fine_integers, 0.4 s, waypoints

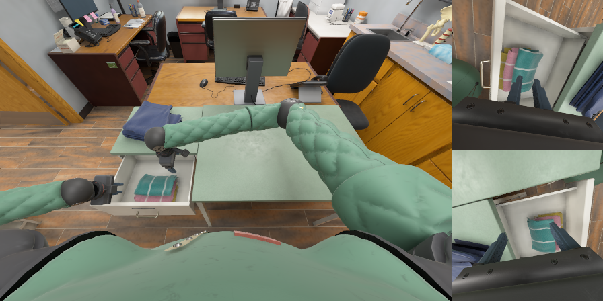R 505 248 892, 15 1 -99, -99 -1 -15, 88. L 392 497 842, 41 1 -91, 91 1 41, 22. Base. Head 0 54. Camera 132 8 1514, 58 -1 -82, 0 -100 1
50548,24837,89234,-21585,21275,-1529,8774,39211,49720,84234,19850,19989,4302,2234,0,0,0,-16,9486

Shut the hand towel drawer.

51553,16605,92005,-21589,21454,-1530,9074,34199,48402,84010,18944,19128,5571,1544,1,13,3,-18,9485
